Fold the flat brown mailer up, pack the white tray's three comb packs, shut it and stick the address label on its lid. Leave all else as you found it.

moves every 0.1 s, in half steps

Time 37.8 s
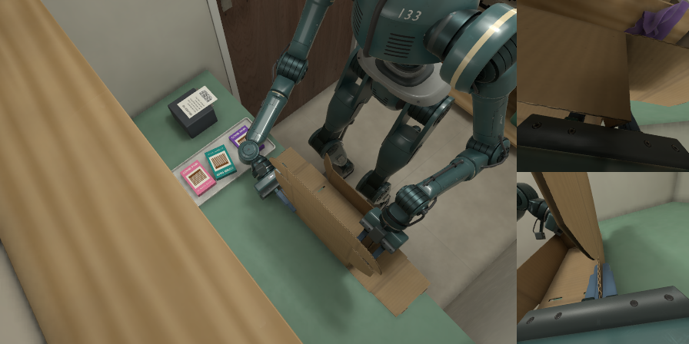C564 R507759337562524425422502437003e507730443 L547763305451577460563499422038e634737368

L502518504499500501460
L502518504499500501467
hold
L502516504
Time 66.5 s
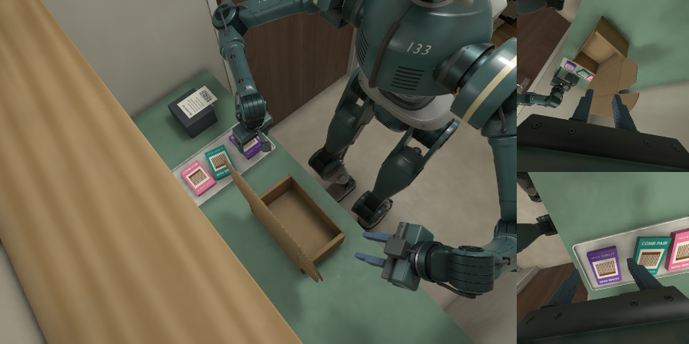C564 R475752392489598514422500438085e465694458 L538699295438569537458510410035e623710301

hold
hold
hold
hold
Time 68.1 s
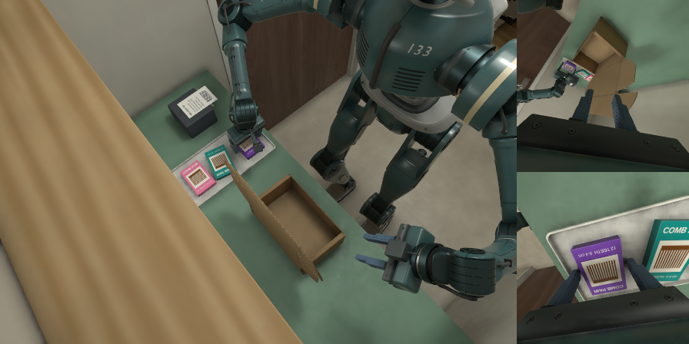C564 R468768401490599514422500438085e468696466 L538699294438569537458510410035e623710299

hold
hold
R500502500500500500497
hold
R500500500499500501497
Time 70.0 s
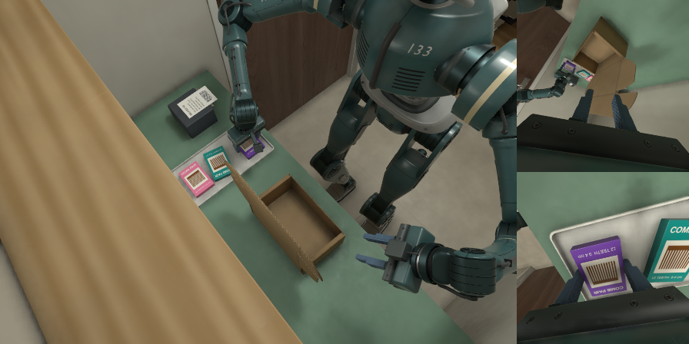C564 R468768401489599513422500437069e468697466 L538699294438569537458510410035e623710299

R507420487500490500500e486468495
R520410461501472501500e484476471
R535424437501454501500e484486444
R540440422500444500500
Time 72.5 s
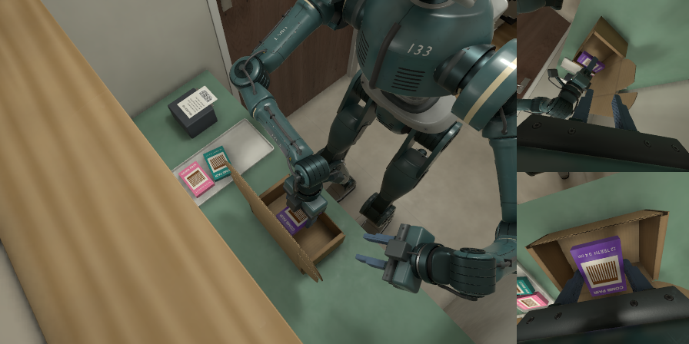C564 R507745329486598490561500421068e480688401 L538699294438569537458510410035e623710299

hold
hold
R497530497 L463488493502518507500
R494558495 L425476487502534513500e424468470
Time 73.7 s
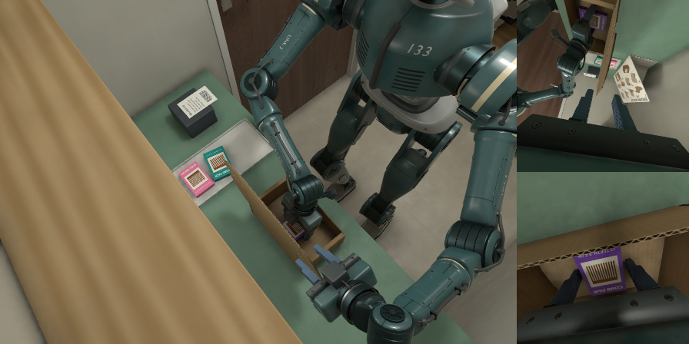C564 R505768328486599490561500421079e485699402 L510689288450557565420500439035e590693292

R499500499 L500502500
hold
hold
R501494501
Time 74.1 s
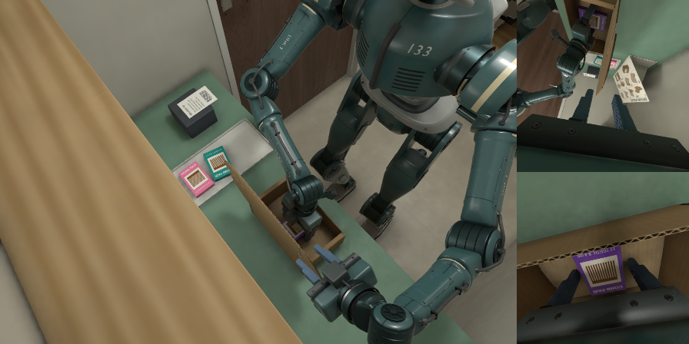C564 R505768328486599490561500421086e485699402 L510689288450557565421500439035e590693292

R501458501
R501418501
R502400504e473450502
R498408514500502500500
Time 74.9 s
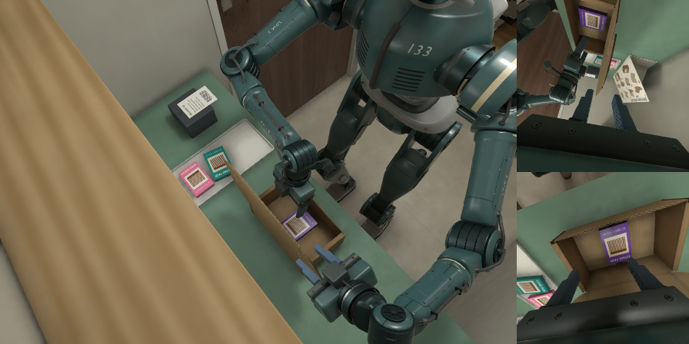C564 R501743338485598490557500418086e472688413 L510689288450557565421500439035e590693292

R438500604501526499500e455496600
R435502604501532499500e462492602
R432502601500538500500
R433502599500544500500
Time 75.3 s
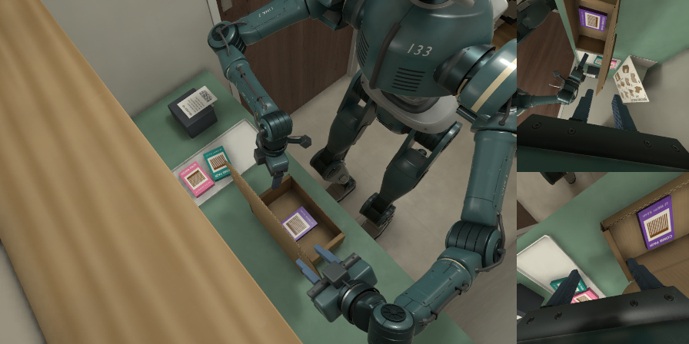C564 R487743360484598493538499407086e464688435 L510689288450557565421500439035e590693292

R432502598503546500500
R432502595503546500500
R439504582500544500500e499486582
R444508568500546500497e502486565
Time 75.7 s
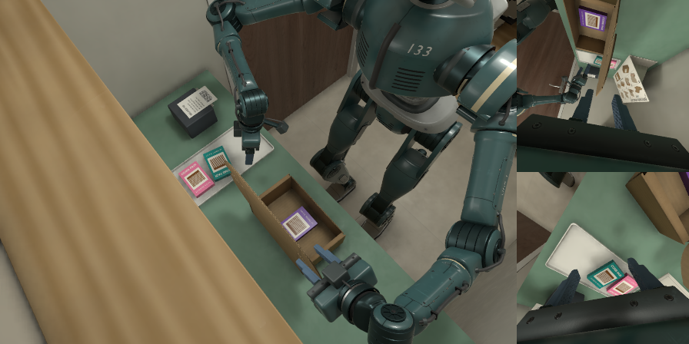C564 R471743383483598499501500400086e463686456 L510689288450557565421500439035e590693292

R445514550500550500500
R443522534501558499500
R441530519501566499500
R441534507500572500500
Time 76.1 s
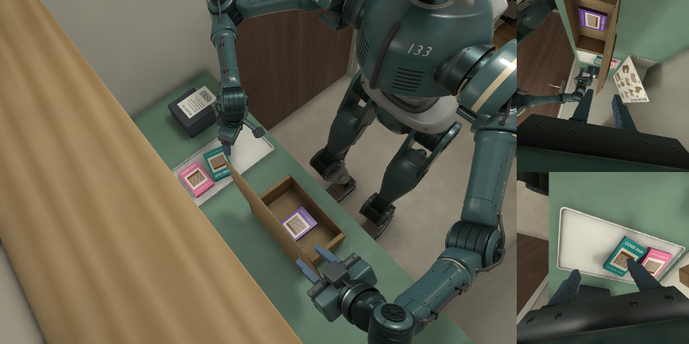C564 R461747391484599506465500406083e463687462 L510689288450557565421500439035e590693292

R445536497500572500500
R449538490500570500500
R452536487500568500500e502514463
R456534488499564501500
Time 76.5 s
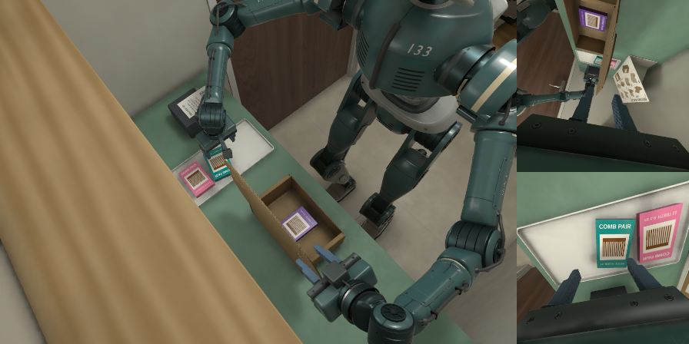C564 R448756389491599514418501443083e464691455 L510689288450557565421500439035e590693292

R473520494499538501500
R491506497500512500500
hold
hold
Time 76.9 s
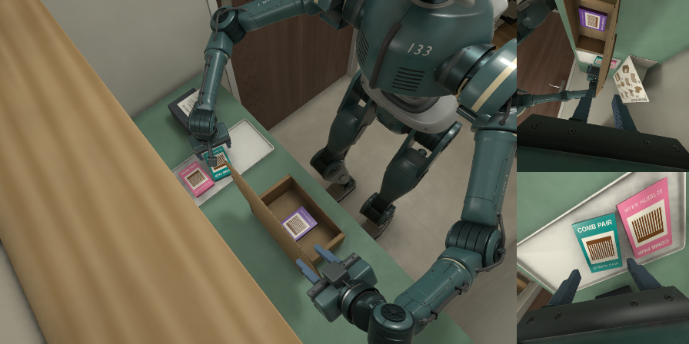C564 R444758389493599516409501458083e464692452 L510689288450557565421500439035e591693292

R500500500
hold
hold
L499498501
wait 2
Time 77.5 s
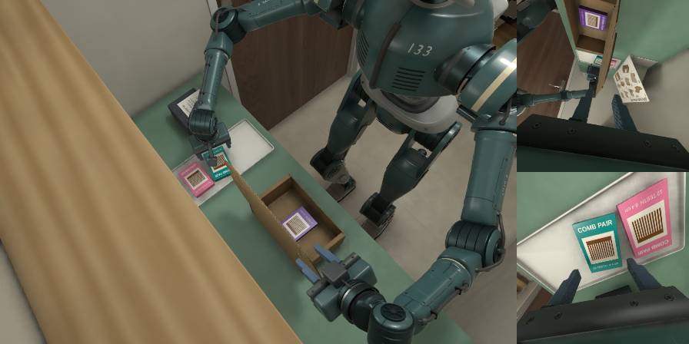C564 R444758389493599516409500458083e464692452 L510689289450557565421500439035e590693292

hold
R500522500
R500544497
R501548499
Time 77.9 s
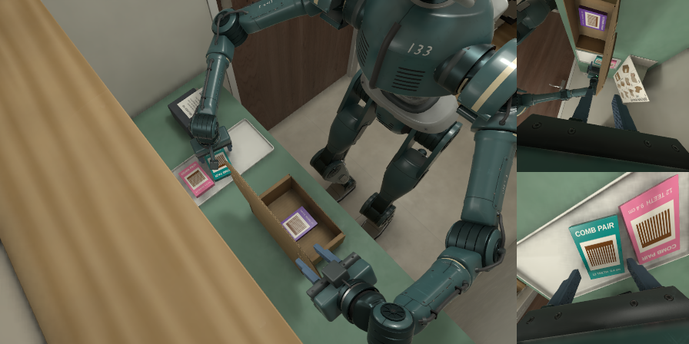C564 R444764388493599516409501458083e465694452 L510689289450557565421500439035e590693292

R500538500
R500522500
hold
hold
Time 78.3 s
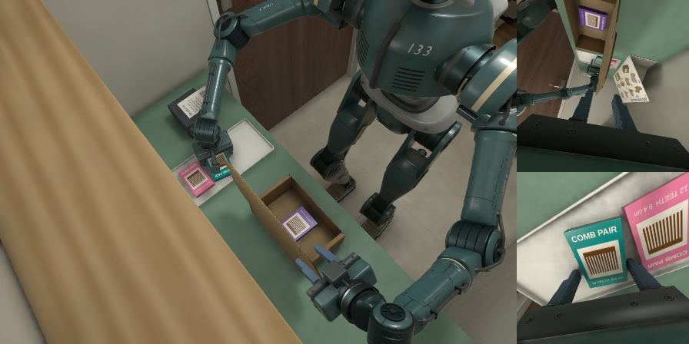C564 R444768388493599516409500458083e466696451 L510689289450557565421500439035e590693292

R500500500500500500497
hold
R499500501500500500497
hold
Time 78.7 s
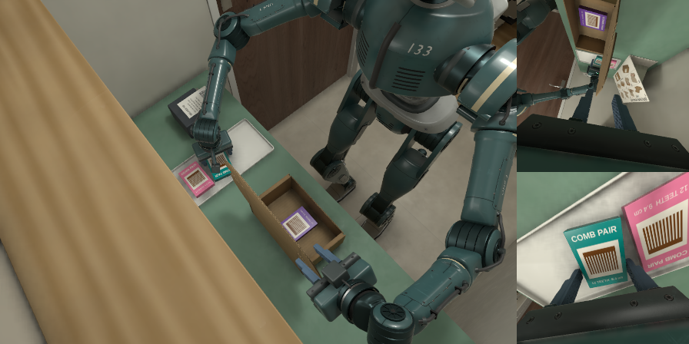C564 R444768388493599516409500458078e466696451 L510689289450557565421500439035e590693292

R500500500500500500497
hold
R500500500500500500497
hold
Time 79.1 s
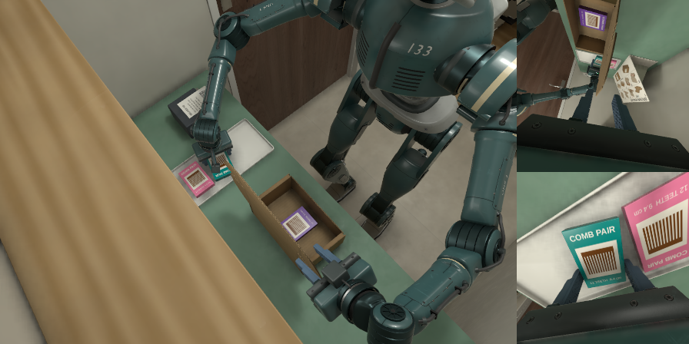C564 R444768388493599516409500458072e466696451 L510689289450557565421500439035e590693292

R500500500500500500497
hold
R500500500500500500497
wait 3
R504460501500496500500
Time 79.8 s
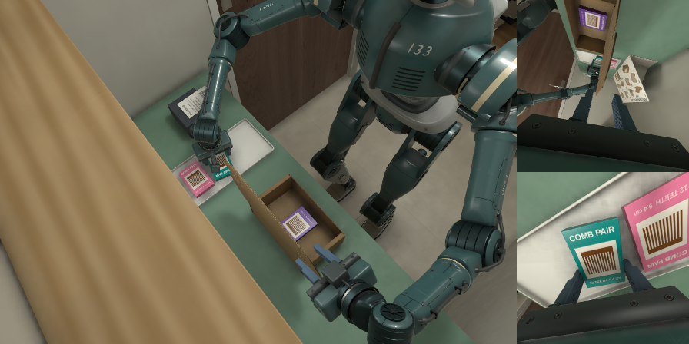C564 R444768388493599516409500458069e466696451 L510689289450557565421500439035e590693292

R510426501500488500500
R527422506499466501500e487462529
R544442514501442501500
R554454515501430501500
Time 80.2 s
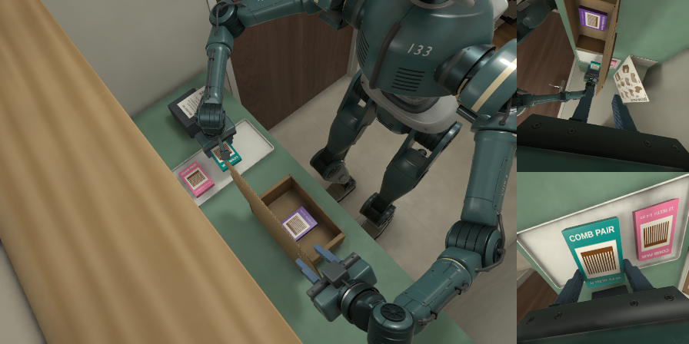C564 R450754390489598513423499437069e464690457 L510689289450557565421500439035e590693292

R560462512500424500500
R562464504501422499500
R565468493503424500500
R564476476500432500500e495490490
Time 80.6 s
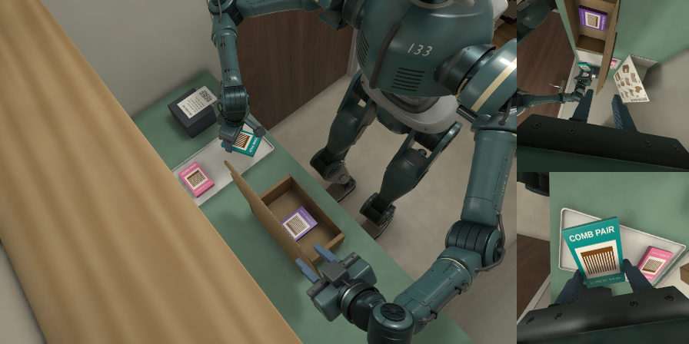C564 R463746391483598505470500405069e463686462 L510689289450557565421500439035e590693292

R564482459500438500500e493494466
R563488436501446499500e493502438
R566494419501452499500 L501500499
R569498403500452500500
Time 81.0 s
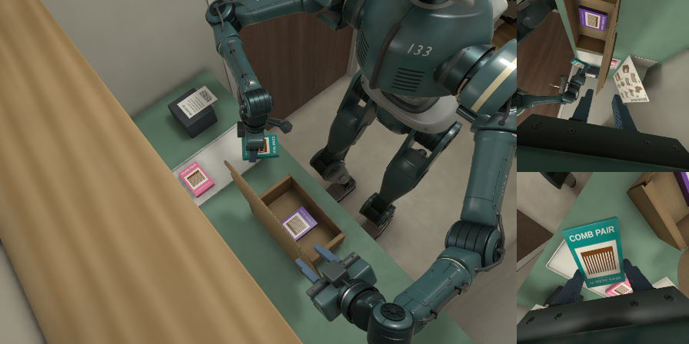C564 R477743378483598498511500401069e462687450 L510689289450557565421500439035e590693292

R573500393500452500500
R571500391500454500500e519504386
R566500389500458500500e528498389
R559502385499466499500e538500390
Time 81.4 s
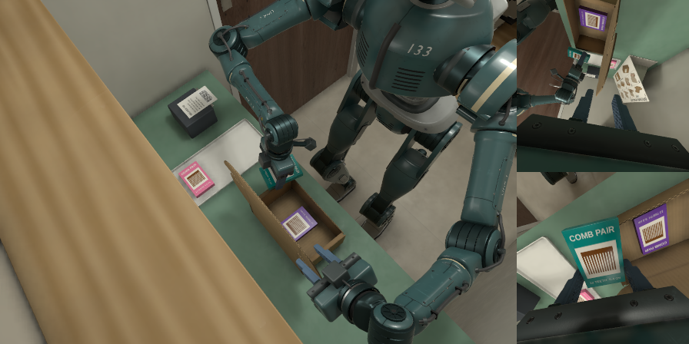C564 R492743355484598493545501411069e467688426 L510689288450557565421500439035e590693292

R550504380499472499500e548502394
R543506379499478499500e558500395
R536506386499482499500e561494406
R523504429
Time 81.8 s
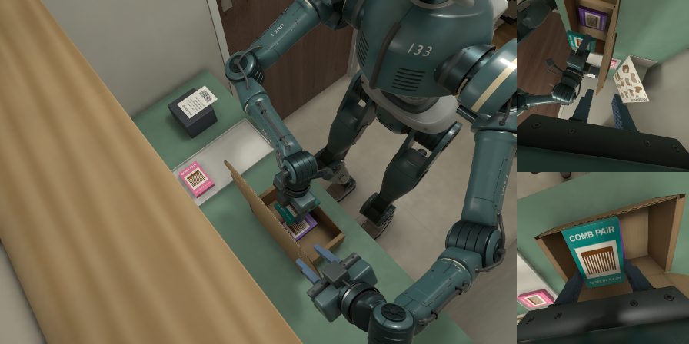C564 R502744329487599490560500420069e479688403 L510689288450557565421500439035e590693292

R506502476499498501500
hold
hold
R500500500499500499500 L500500500
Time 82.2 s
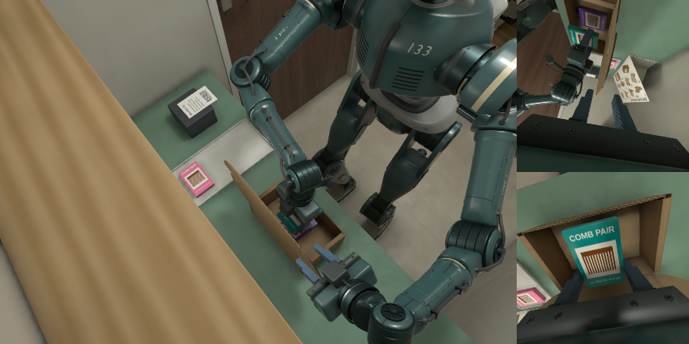C564 R503745326486598490561500421069e481687401 L510689289450557565421500439035e590693292

R500500500
R496518499
R493550496
R490574493
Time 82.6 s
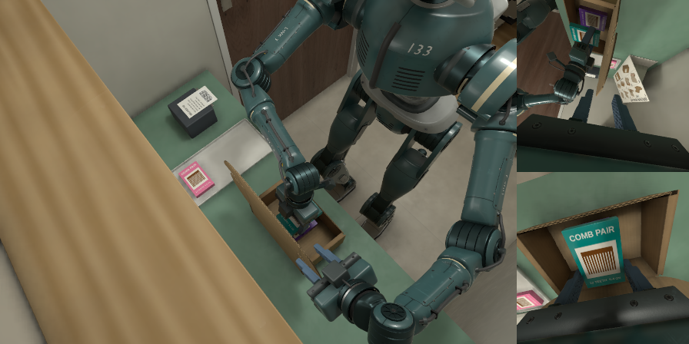C564 R502749326487599489561500421069e481690401 L510689289450557565421500439035e590693292

R489576495
R491562497
R496544499
R499522499500500500517
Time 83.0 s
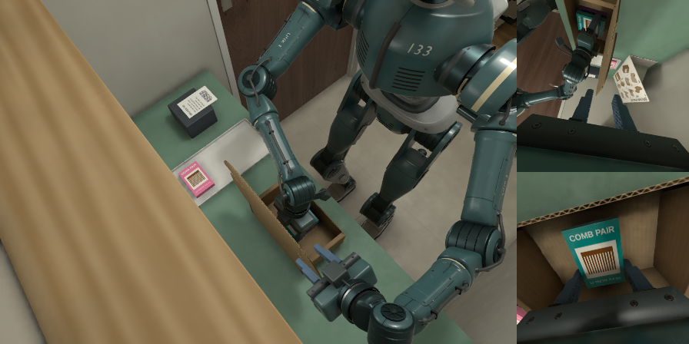C564 R500763325487599489561500421069e484696401 L510689289450557565421500439035e590693292

hold
R500502500
hold
R500500500
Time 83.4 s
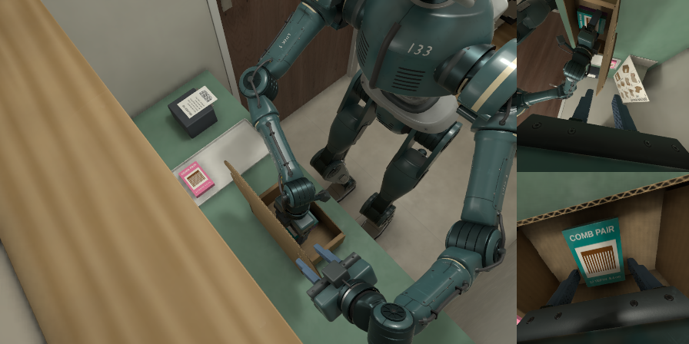C564 R500764325487599489561500421086e485697401 L510689289450557565421500439035e590693292

hold
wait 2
R501476501
R503434503e482466499
R500410508499502501500e472454504
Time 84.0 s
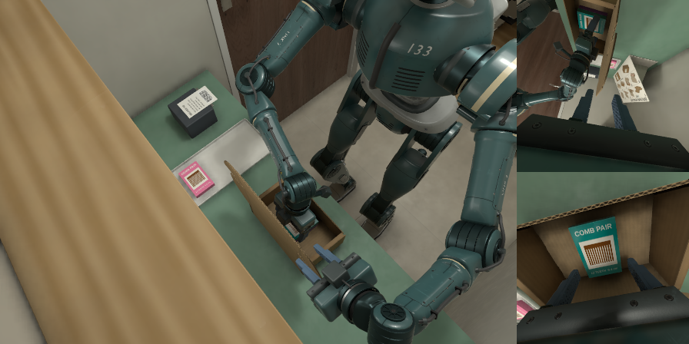C564 R501755325486598489561500421086e483694401 L510689289450557565421500439035e590693292

R496410521
R489436547500506500500
R477466577501510499500
R465486601501514499500
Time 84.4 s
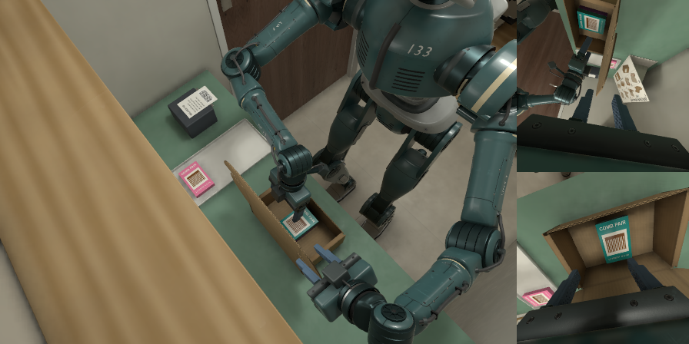C564 R498743335486598489558500418086e474688409 L510689288450557565421500439035e590693292

R459496610500516500500e450498596
R452502612501520501500e456496602
R445504610501524499500e465496607
R439504605501528499500e473496610
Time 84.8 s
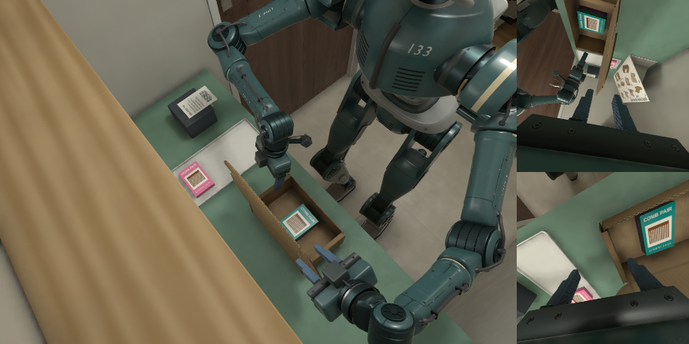C564 R486743361484598492543499410086e465687431 L510689289450557565421500439035e590693292

R434502602501530499500e482490607
R429502601503530500500
R429502601500530500500
R429504595500532500500
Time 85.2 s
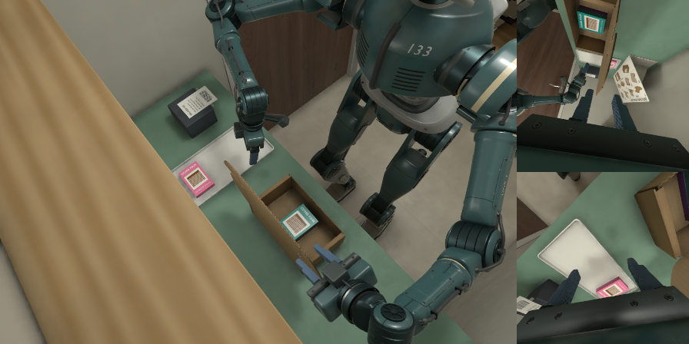C564 R471743383483598495521499402086e462685455 L510689289450557565421500439035e590693292

R427506585501534501500
R427510560503540500497
R426516526500546500500
R425524489500554500500e495504473
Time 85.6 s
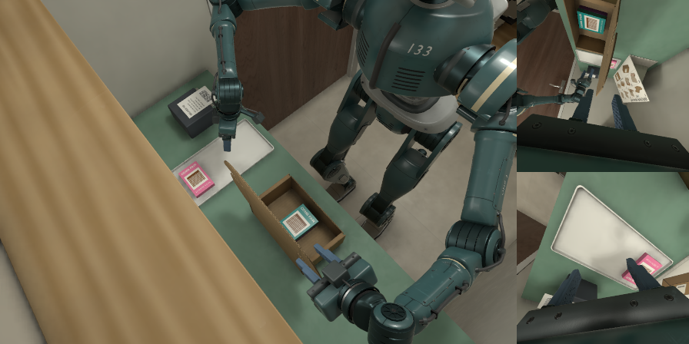C564 R457745393483599501494500400083e464684468 L510689289450557565421500439035e590693292

R422530457500560500500
R418534433500564500500
R419538423500566500500
R426536424500564500500
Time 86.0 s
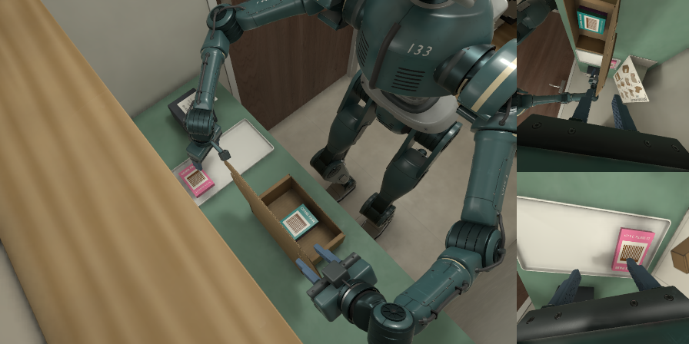C564 R440752381486599509449501414083e463688449 L510689289450557565421500439035e590693292

R434532432499556501500
R440528438499550501500
R464518460499532501500
R487506482499514501500
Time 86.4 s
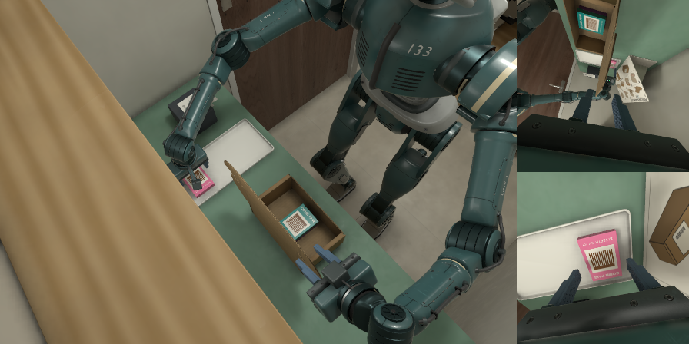C564 R428759369490599514422501438083e467691428 L510689288450557565421500439035e590693292

R497500497
hold
R500502500
R504518501
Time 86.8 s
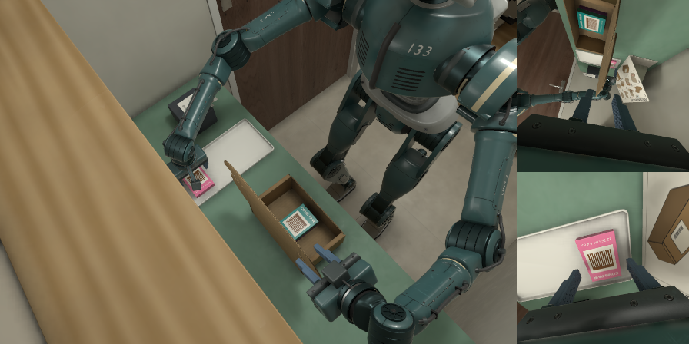C564 R428758369489599513422500438083e467691428 L510689289450557565421500439035e590693292

R507536504
R506544505e504512496
R501540501
R501524499
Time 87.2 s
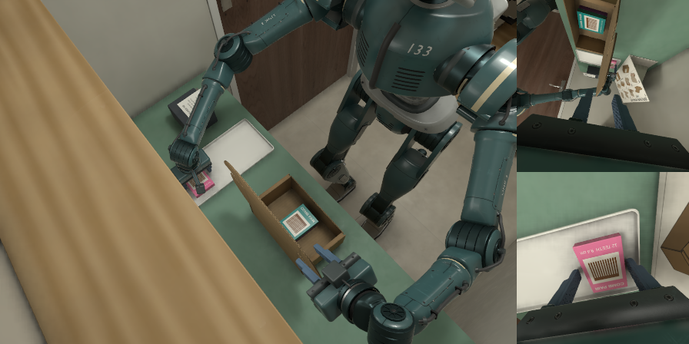C564 R429767370489599513422500438083e468693427 L510689289450557565421500439035e590693292

hold
hold
R499500501500500500497
hold
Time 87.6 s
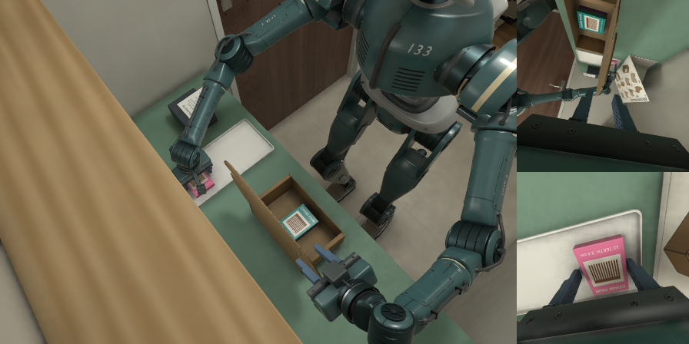C564 R429768370489599513422500438080e468694427 L510689289450557565421500439035e590693292

R500500500500500500497
hold
R500498500500500500497
hold
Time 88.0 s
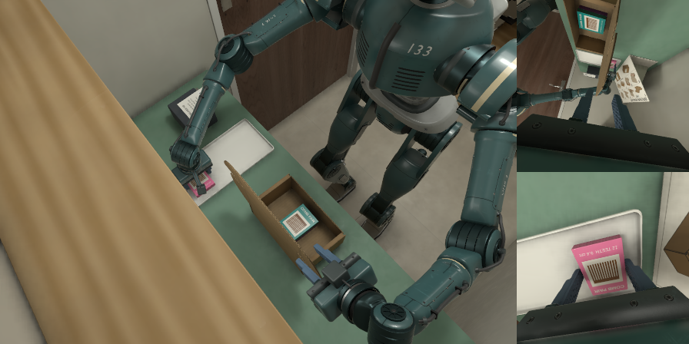C564 R429768370489599513422500438074e468694427 L510689289450557565421500439035e590693292

R499500499500500500497
hold
R500500500500500500497
hold
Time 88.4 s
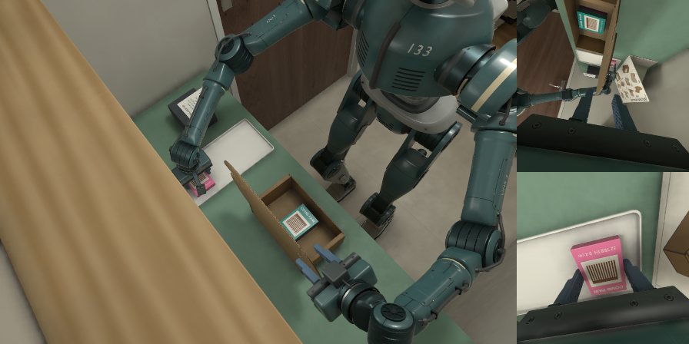C564 R429768370489599513422500438069e468694427 L510689289450557565421500439035e590693292

R500500500500500500497
hold
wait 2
R504460504500496500500
R513422512501490501500
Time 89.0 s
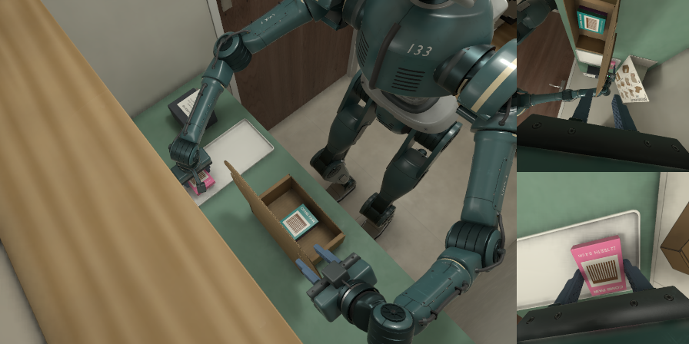C564 R430762370489599513423500436069e468693428 L510689288450557565421500439035e590693292

R532422533501472501500
R554448554500454500500
R567462569500442500500e483478611
R579464577500434500500e490470615
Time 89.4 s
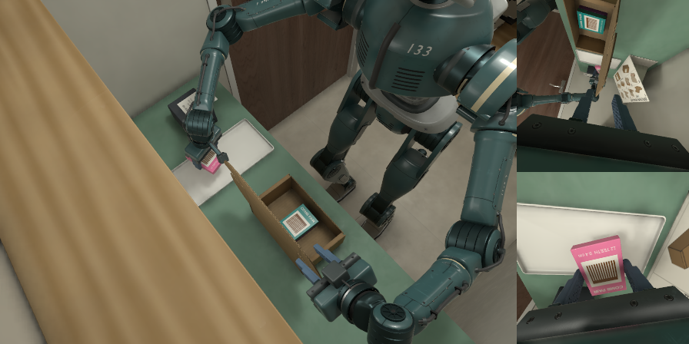C564 R441751382484598508450499413069e463688448 L510689289450557565421500439035e590693292

R583466576501432499500
R584468571501432499500
R583474546501436499500
R580480515501444499500
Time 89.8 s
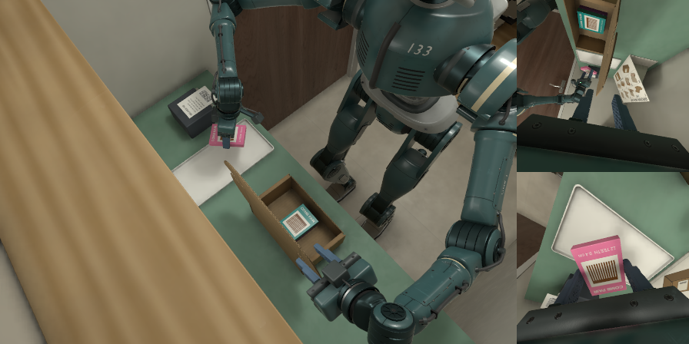C564 R457745394482598501491499400069e464683468 L510689289450557565421500439035e590693292

R577486474501454499500
R576492440501460499500
R573496415501464499500
R571498405501468499500e494514390
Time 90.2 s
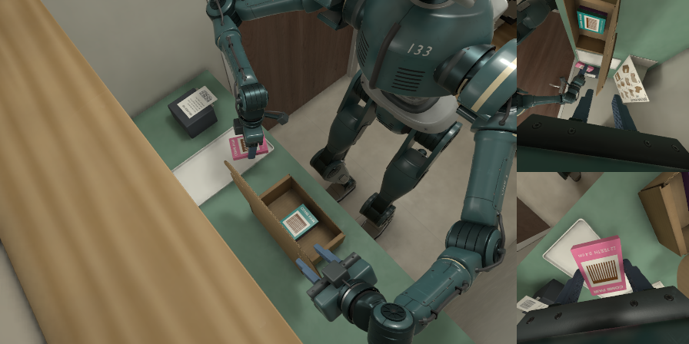C564 R473743383483598496522500402069e463685458 L510689289450557565421500439035e590693292

R572500400500470500500e501510385
R571500399500470500500
R571500399500470500500
R568500399500472500500
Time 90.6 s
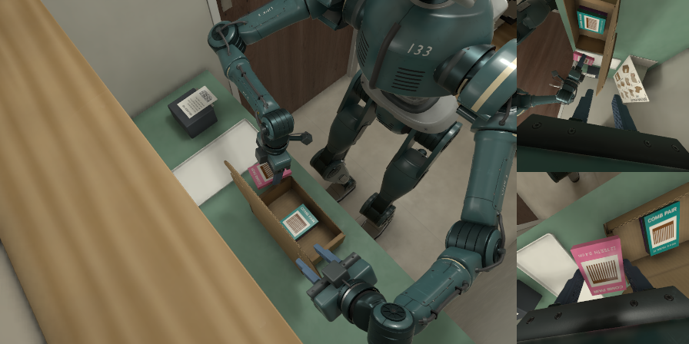C564 R490743358484599493546501411069e465688433 L510689289450557565421500439035e590693292

R565502396499476499500
R562504396499480499500e542498397
R559506396499482499500
R558506398500484500500
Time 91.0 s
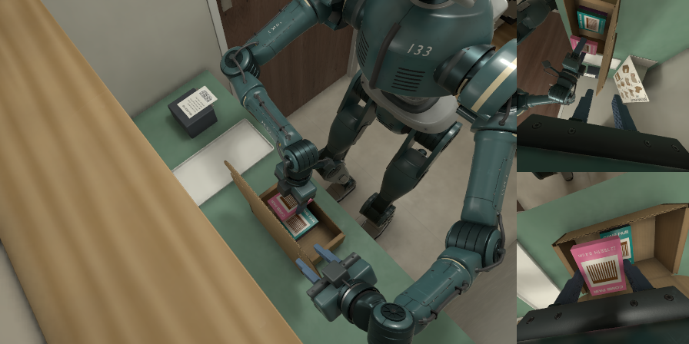C564 R504744336486599491559500419069e474688410 L510689289450557565421500439035e590693292

R541504431499490501500
R516502471
R500500497
hold
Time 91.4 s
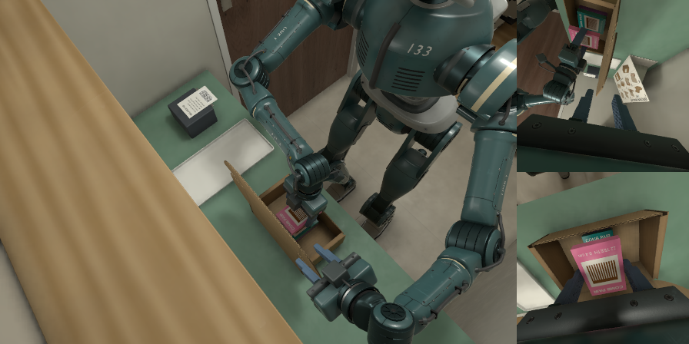C564 R507744330486598490561500421069e480688402 L510689289450557565421500439035e590693292

hold
hold
R494530497
R490558493
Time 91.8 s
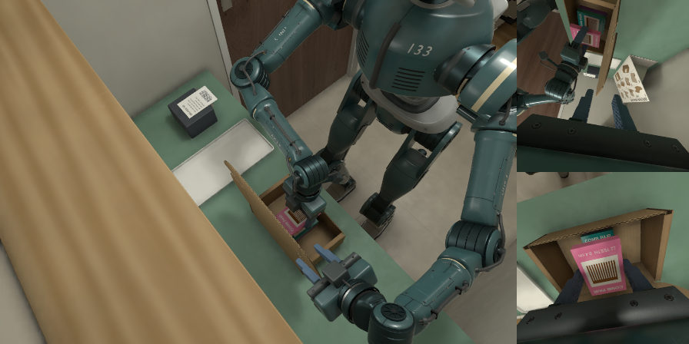C564 R507746329486598489561500421069e480690402 L510689289450557565421500439035e590693292

R490564493
R494554495
R497540497
R499528499500500500517
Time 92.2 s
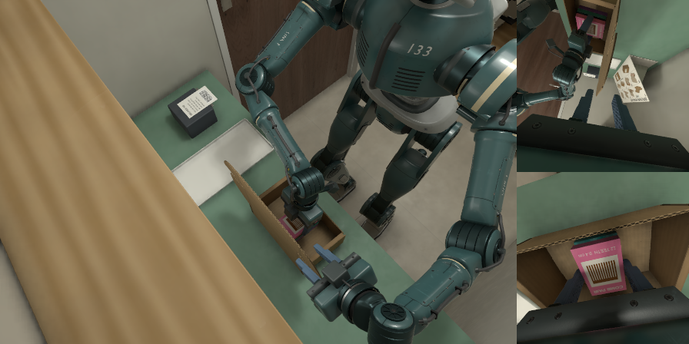C564 R505759328486598490561500421070e483695402 L510689289450557565421500439035e590693292

hold
hold
R500500500
hold
hold
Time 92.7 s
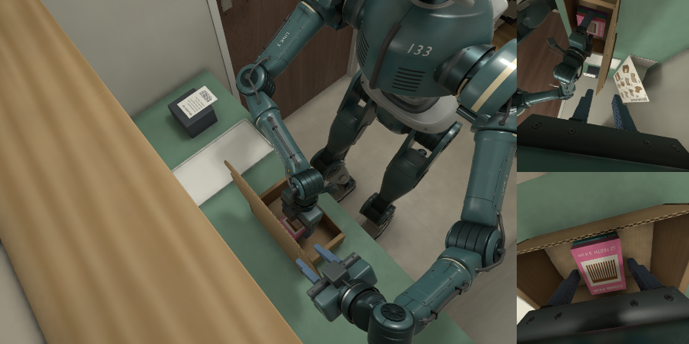C564 R505760328486598490561500421086e483696402 L510689289450557565421500439035e590693292

R501456501499500499474e487474499 L481520526
R499416504e476454502 L463538551
R489412520491500495500 L463540553
R481434540484500488500 L471532542
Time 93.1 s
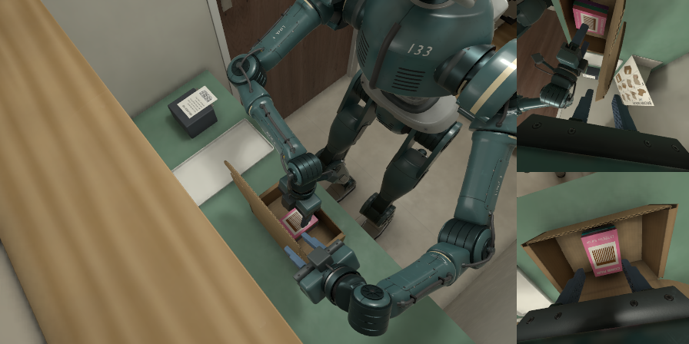C564 R504745331489598485561495421062e478690405 L504696297450557565421500439035e589698295

R472456562474502481500 L475528535501500499500
R465472577468502478500 L478524529501500499465
R461478585465502475500 L486516517
R461480585465500475500
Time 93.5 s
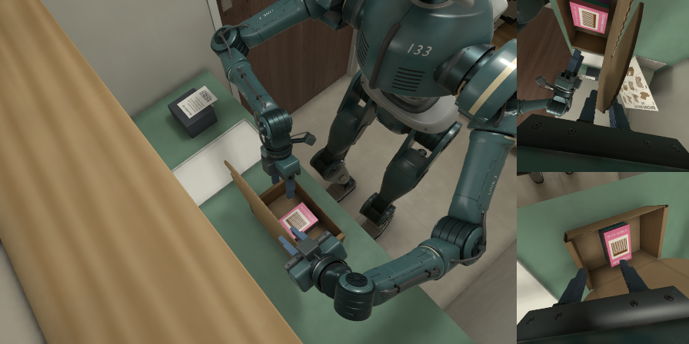C564 R498739345503594465557470424060e466692433 L500700302451557565421501439022e587702297

R463480583465500475500
R463478580467500474500e503486663
R461478568467500474500
R460476548467500474500
